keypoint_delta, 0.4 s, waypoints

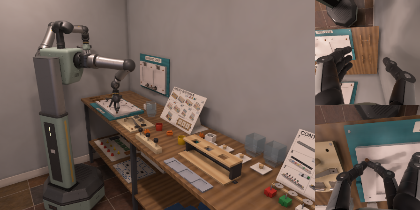R -364 734 2028, 0 100 1, -55 -1 83, 0, tips 0 -9 145, 23 102 130, 0 6 147, -23 103 129. L -732 347 2546, 0 100 -1, -45 1 90, 76, tips 0 48 145, 23 -46 147, 0 -46 146, -23 -46 147. Base. Camera 1619, 0 32 95, 100 0 0

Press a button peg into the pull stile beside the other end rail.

R499519500t500514493i500492507m500476487r500493506 L500500500497500504501500496t500500500i500500500m500500500r500500500 B500500500
